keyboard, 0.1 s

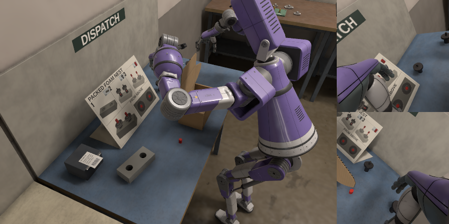R 225 754 1391, 0 100 -1, -97 0 23, 83, tips 15 -2 124, 24 97 125, 6 95 125, -10 40 67. L -43 700 1071, 2 100 -1, 56 -2 -83, 84, tips 15 2 124, 24 -97 125, 6 -97 125, -10 -40 67. Base. Camera 1840, 0 67 74, 100 0 0

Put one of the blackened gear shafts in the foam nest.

R> a12 f14 w17 e1 x7 thumb 0 7 1 index -1 -3 0 middle 0 -3 0 ring 0 0 -2 L> a1 f14 w19 e2 x9 thumb 0 -7 1 index -1 3 0 middle 0 3 0 ring 0 -1 -2
